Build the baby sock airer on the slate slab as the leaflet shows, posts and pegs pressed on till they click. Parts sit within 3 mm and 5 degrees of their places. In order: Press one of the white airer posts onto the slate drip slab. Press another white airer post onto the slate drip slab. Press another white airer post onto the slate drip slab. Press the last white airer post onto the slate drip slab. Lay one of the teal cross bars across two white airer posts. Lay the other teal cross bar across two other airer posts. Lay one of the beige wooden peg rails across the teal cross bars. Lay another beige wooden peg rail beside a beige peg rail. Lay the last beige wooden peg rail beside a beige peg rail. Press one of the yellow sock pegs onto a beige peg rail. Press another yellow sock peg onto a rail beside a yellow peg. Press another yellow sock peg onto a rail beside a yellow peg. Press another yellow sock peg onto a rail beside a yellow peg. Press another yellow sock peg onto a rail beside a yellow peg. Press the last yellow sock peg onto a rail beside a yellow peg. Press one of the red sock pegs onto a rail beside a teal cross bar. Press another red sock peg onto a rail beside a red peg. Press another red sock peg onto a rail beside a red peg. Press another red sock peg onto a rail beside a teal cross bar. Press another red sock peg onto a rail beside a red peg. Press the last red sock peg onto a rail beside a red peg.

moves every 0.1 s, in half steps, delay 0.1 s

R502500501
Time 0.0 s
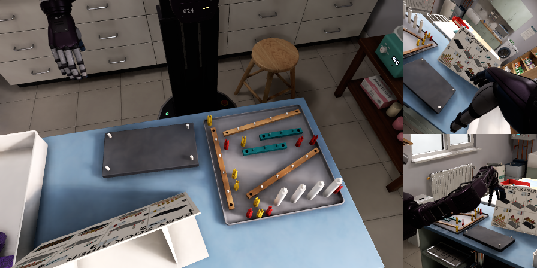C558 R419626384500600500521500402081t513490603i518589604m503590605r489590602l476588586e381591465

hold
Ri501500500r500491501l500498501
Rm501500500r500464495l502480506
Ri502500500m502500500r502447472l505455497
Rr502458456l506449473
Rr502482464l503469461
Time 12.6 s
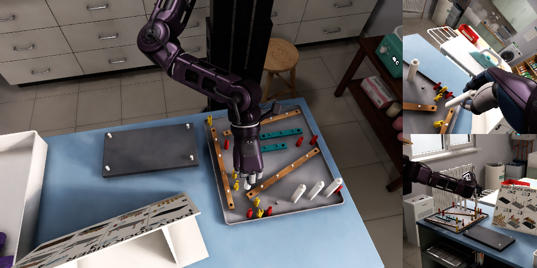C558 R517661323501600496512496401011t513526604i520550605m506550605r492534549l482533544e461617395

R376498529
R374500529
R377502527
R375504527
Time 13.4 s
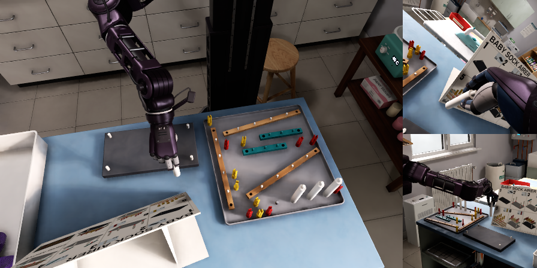C558 R469662333501600496512496401011t513526604i520550605m506550605r492534548l482534544e434607418

R377512527
R379514526
R380516525
R382518525
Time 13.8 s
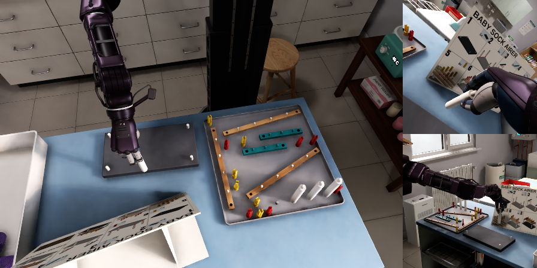C558 R445665338501600496512496401011t513526604i520550605m506550605r492534548l482534544e429602426

R393518523
R410518519
R431518515
R454516512
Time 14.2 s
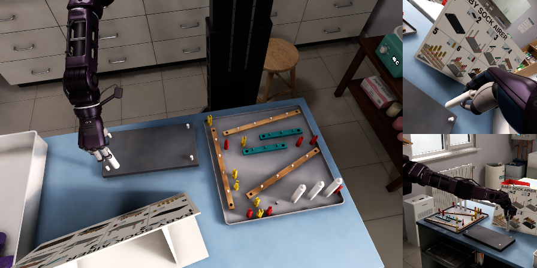C558 R425669342501600496512496401011t513526604i520550605m506550605r492534548l482534544e428602428

R475512507
hold
hold
hold
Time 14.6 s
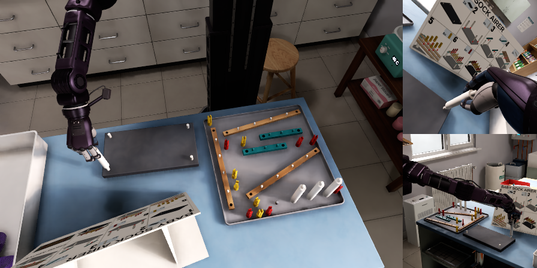C558 R420671343501600496512496401011t513526604i520550605m506550605r492534548l482534544e429603428

hold
hold
hold
R504498500
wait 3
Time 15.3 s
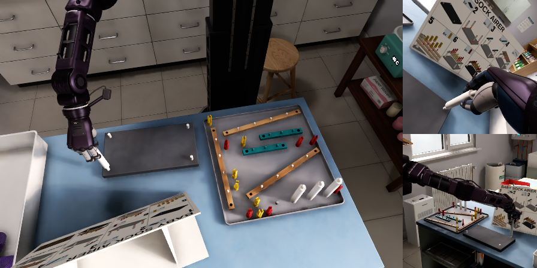C558 R420671343501600497512496401011t513526604i520550605m506550605r492534548l482534544e429603428

R502498501499498502500
R503498503498498504500
R502502505
R502506505
R503510503
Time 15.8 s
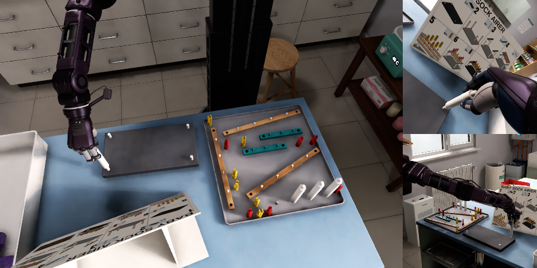C558 R420671344499600496513496401011t513526604i520550605m506550605r492534548l482534544e429603428

R503510499
R503510499
R502508501
R504508502
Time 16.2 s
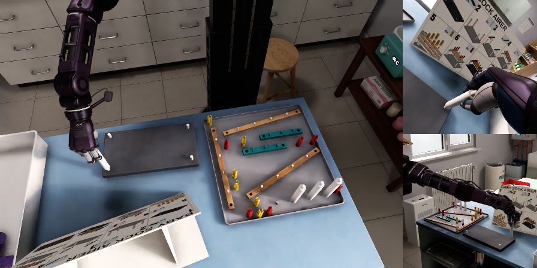C558 R420674343499600496513496401011t513526604i520550605m506550605r492534548l482534544e429604428

R504508502
R504508502e502500494
hold
hold
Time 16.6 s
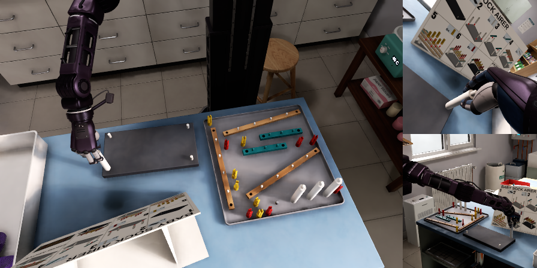C558 R420675343499600496513496401011t513526604i520550605m506550605r492534548l482534544e429604427

hold
Rt502514496i499494498m499493496r500501499l500501499
R502502501t503519493i498491497m499490495
R502506501
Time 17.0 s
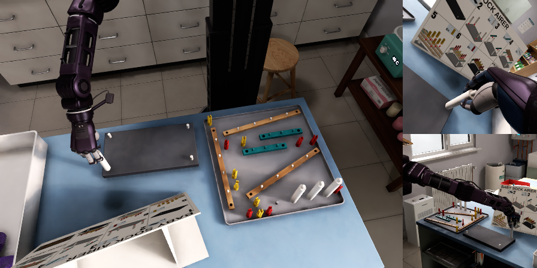C558 R420676344499600496513496401011t514526604i520550605m505549605r492535547l482535543e429604427

R504510502t502520493i498490497r499501500
R504510502m499490495
R504510502
R502508501
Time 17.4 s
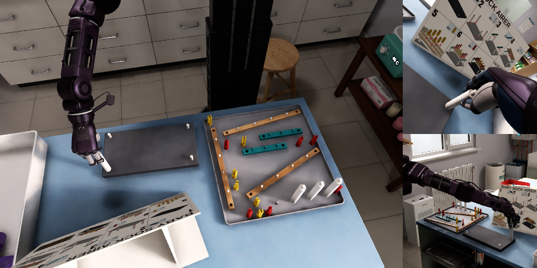C558 R420678343499600496513496401010t514527604i520550606m504549605r491535547l482535543e430606426

R502510501
R502514501
R504518502
R504520502
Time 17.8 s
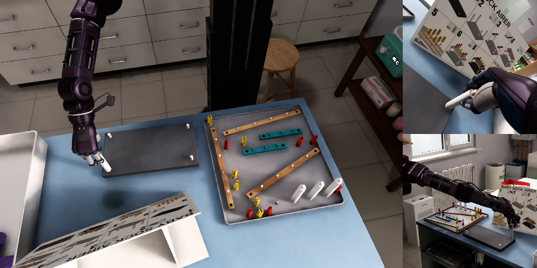C558 R420678343499600495512495401010t514527604i520550606m504549604r491535547l482535543e430607426

hold
hold
Rt500514495i499492497m500493497
R503514499t500505499i500497499m500498499
R503510499t500499500i500501500m500501500
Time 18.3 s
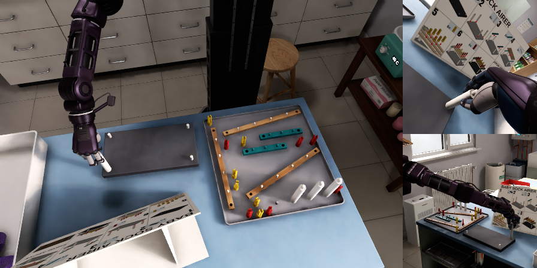C558 R420679344499600495512495401010t514527604i520549605m504549604r491535547l482535543e430607426

R503506499t500497500i500504500m500503500
R504496500t500496500i500505500m500505500
R504482502t499491500i499512500m500510501r500500501l500500502
R506460502t499491500i499509500m501509501r500499505l500499503
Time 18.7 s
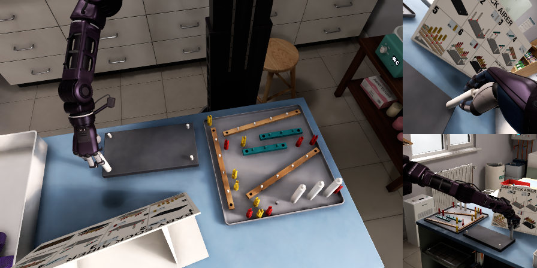C558 R420679343499600496513496401022t514521604i520556606m504555605r491535548l482535543e430606426

R508442501t499496500r500500504l501498505
R516420498i500501500r500500502l500499503
R528406496m501501500r500498503l500500503
R548400494r500498503
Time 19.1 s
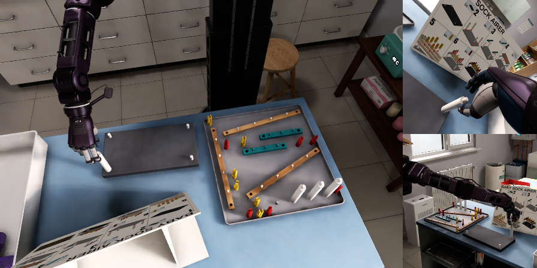C558 R423665343499600496513496401032t513517604i520561606m505561605r491534552l481533548e427599429

R567404490
R588418486l501500501
R602434483r500501501
R612450481
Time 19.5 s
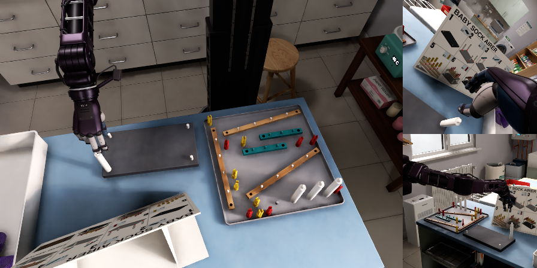C558 R437649341499600496513496401032t513517604i520561606m505561605r491533555l482533549e427595431

R616466480l500499501
R620478480
R622490481
R622498481e532526444
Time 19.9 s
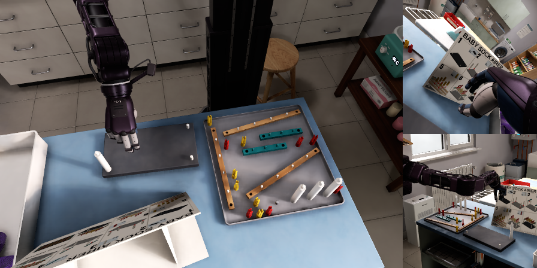C558 R459644337499600496513496401032t513517604i520561606m505561605r491534555l482533550e430599423

R623504479
R623508479
R622516481503500499500
R622520481
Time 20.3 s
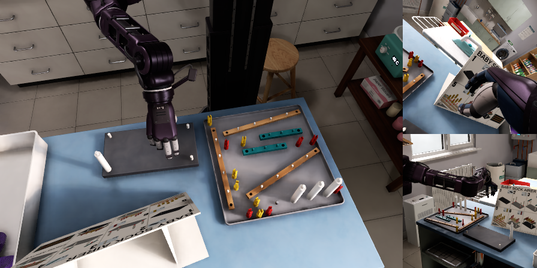C558 R483646332499600496513497401032t513517604i520561606m505561605r491534555l482532550e439605411

R620522482
R620524482
R618528481
R615530482
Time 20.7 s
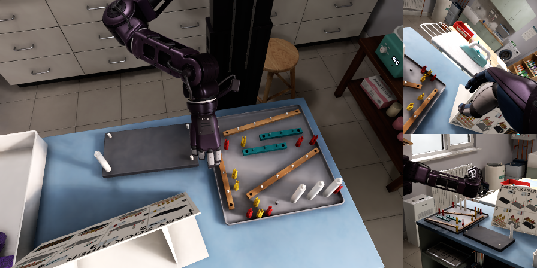C558 R505650328499600497513497401032t513517604i520561606m505561605r491534555l482532550e453612399

R617532483
R617534483e590524459
R617538483e595522463
R615540482e599520469
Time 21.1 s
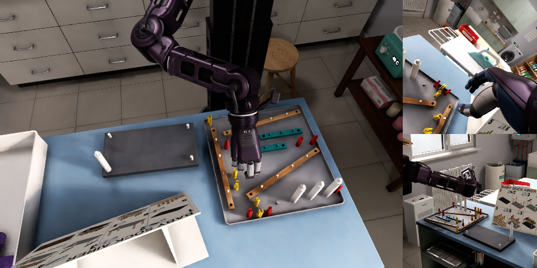C558 R527657324499600497513498401032t513517604i520561606m505561605r491534555l482532550e470617390

R614544484e603522475
R608544484
R603542486501500498500
R587540488
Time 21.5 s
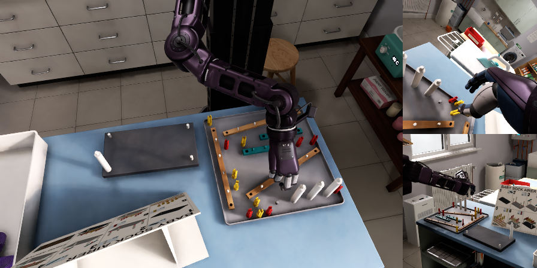C558 R548666321499600498513498401032t513517604i520561606m505561605r491534555l482532550e491621386

R571534490
R550528494
R532522496
R517514500
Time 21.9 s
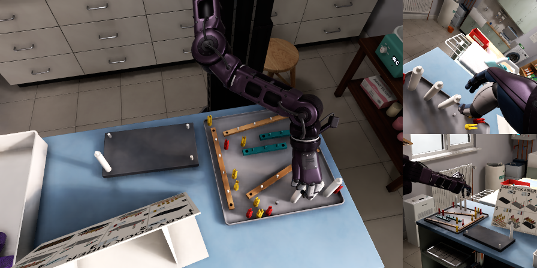C558 R559672319500600498513498401032t513517604i520561606m505561605r491534555l482532550e503622386

hold
hold
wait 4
R499498502
hold
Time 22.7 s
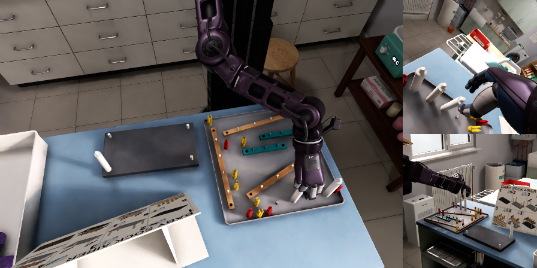C558 R559673319500600498513498401032t513517604i520561606m505561605r491534555l482532550e504623386

hold
hold
R503526503t500505500i500494500m500495500
R502552505498500499500
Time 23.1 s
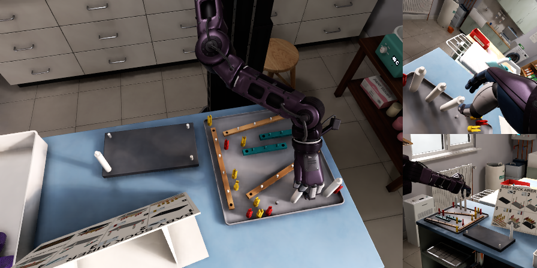C558 R559673319500600498513498401030t513518604i520560606m505560605r491534555l482532550e504623387

R502560505i500494500m500495500
R500540504t500504500i500494500m500495500
R501520503t500504500i500494500m500495500
Ri500494500m500495500
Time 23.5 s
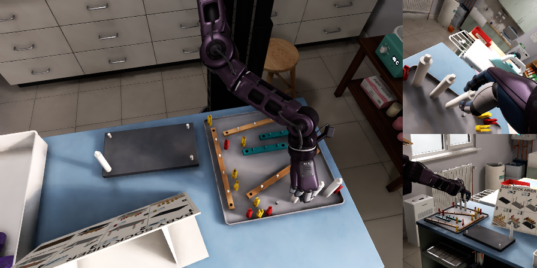C558 R559683319501600497513497401016t513524604i520552606m505553605r491534555l482532550e506627389

Rt500504500i500494500m500495500
Rt500499500i500498499m500495500
Rt500502500i500497499m500499500
Rt500507498i499496498m500498498l501500499
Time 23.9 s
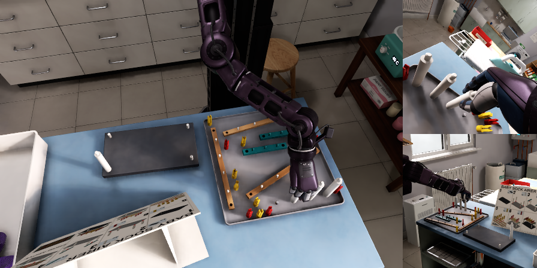C558 R559683319501600497513497401014t513523605i520548605m506549606r491534555l482532550e507627389

Rt501513497i499495499m500497498r500500497l501500498
R501492503t501510497
R501476503l501500498
R497454503i499494498m499495498r500500498l501500498
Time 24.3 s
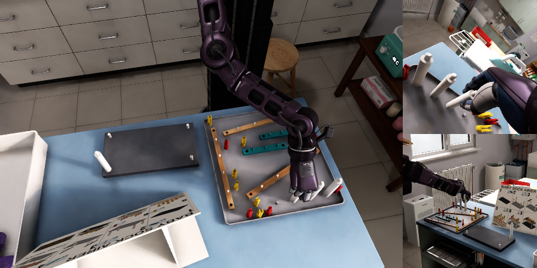C558 R559681319500600497512497401012t513525604i520548606m506550605r491534553l482533548e506626388

R491432507t501509498r500500498e463474485
R471420514t501510498r500500498l500500498
R445416523t501511497r500500498l500500498
R420426532t501512497i499494498r500500498
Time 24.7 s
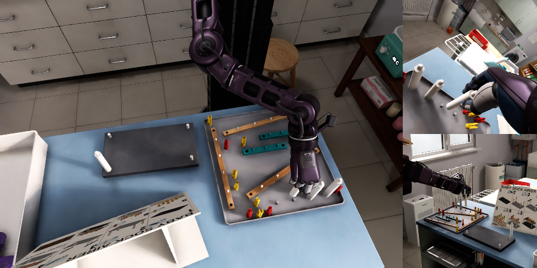C558 R554667321500600497512497401011t513525605i520548606m505549605r492534550l482533546e495622386

R405440537500500500500t501513496m500495497r500501498l500501498
R395454541i498493497r500501498e381474516
R394466543e381464523
R391472544r500501499l500501499e386464531
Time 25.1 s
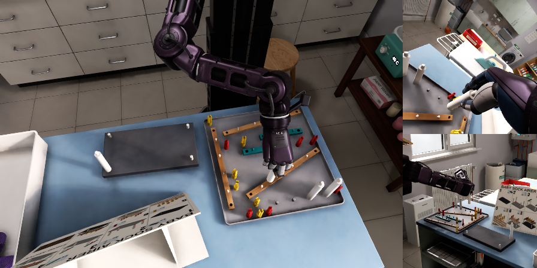C558 R535658328501600496512496401011t512526604i520548605m505550605r492534548l482534544e473618389

R391476544
R387482545
R387486545
R387490545t502512496i499493498m500495498r500501499l500501500
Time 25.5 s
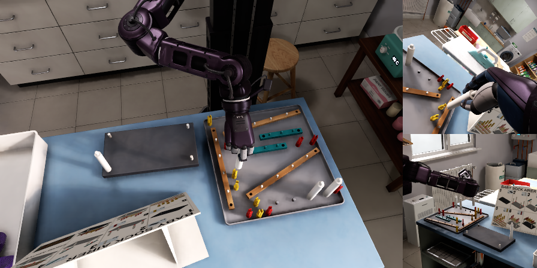C558 R513654336501600496513496401011t512526604i520548605m505550605r492535548l482534543e453613399

R389490545
R389494545
R389496545
R388498543
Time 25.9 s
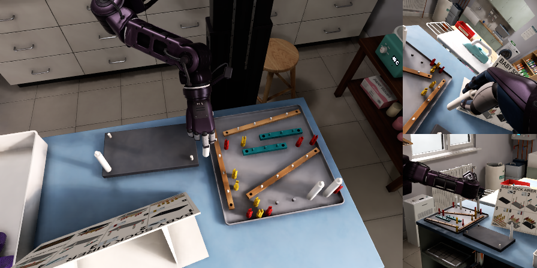C558 R492653344501600496513496401011t513526604i520548606m505550605r492536547l482535543e437606414

R388500543
R389502544
R389504544
R389506544
